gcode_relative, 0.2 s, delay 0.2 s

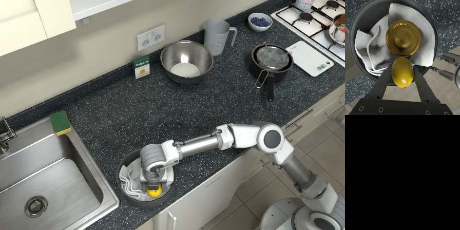R 428 422 70, 5 -3 -100, -57 -82 0, 54. Camera 76 655 1059, 46 -38 -80, -59 -81 5

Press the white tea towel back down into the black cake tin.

G91 G1 X0.2 Y0.4 Z-7.5 A0.0 B0.0 C0.0 S47.7
